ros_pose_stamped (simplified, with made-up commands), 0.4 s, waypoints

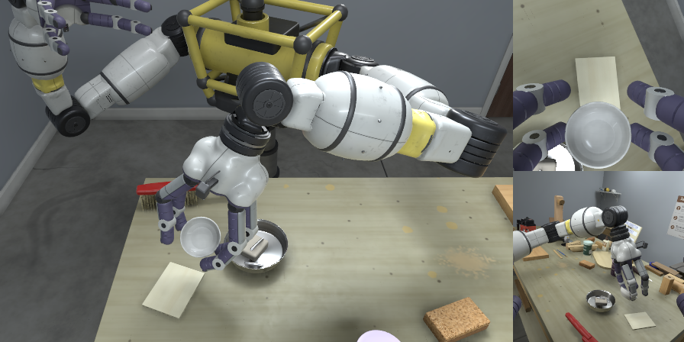R 556 -119 1344, 12 99 -7, 98 -11 13, 202, tips 29 -117 235, 29 116 235, -29 116 235, -29 -116 235. L 801 292 1064, 35 -26 -90, 4 -96 29, 67, tips 29 46 234, 29 -46 234, -29 -49 235, -29 49 235. Camera 1205 670 1706, -66 -38 -65, -50 87 0
right_pose: {position: {x: 0.5564, y: -0.1194, z: 1.3444}, orientation: {x: -0.515, y: -0.519, z: -0.540, w: 0.416}}
right_gripper: {position: 0.2017}
right_thumb: {thumb_x: 0.0295, thumb_y: -0.1166, thumb_z: 0.2346}
right_index: {index_x: 0.0295, index_y: 0.1164, index_z: 0.2347}
right_middle: {middle_x: -0.0295, middle_y: 0.1164, middle_z: 0.2347}
right_ring: {ring_x: -0.0295, ring_y: -0.1164, ring_z: 0.2347}
left_pose: {position: {x: 0.8008, y: 0.2918, z: 1.0645}, orientation: {x: 0.973, y: 0.044, z: 0.174, w: 0.142}}
left_gripper: {position: 0.0672}
left_thumb: {thumb_x: 0.0295, thumb_y: 0.0465, thumb_z: 0.2341}
left_index: {index_x: 0.0295, index_y: -0.0463, index_z: 0.2342}
left_middle: {middle_x: -0.0295, middle_y: -0.0491, middle_z: 0.2348}
left_ring: {ring_x: -0.0295, ring_y: 0.0493, ring_z: 0.2348}

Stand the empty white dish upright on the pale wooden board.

right_pose: {position: {x: 0.5564, y: -0.1196, z: 1.3444}, orientation: {x: -0.515, y: -0.519, z: -0.540, w: 0.416}}
right_index: {index_x: 0.0295, index_y: 0.1163, index_z: 0.2347}
right_middle: {middle_x: -0.0295, middle_y: 0.1163, middle_z: 0.2347}
left_pose: {position: {x: 0.8335, y: 0.2680, z: 1.0564}, orientation: {x: 0.946, y: -0.009, z: 0.310, w: 0.090}}
left_gripper: {position: 0.0676}
left_thumb: {thumb_x: 0.0295, thumb_y: 0.0467, thumb_z: 0.2342}
left_index: {index_x: 0.0295, index_y: -0.0467, index_z: 0.2343}
left_middle: {middle_x: -0.0295, middle_y: -0.0031, middle_z: 0.2198}
left_ring: {ring_x: -0.0295, ring_y: 0.0033, ring_z: 0.2198}
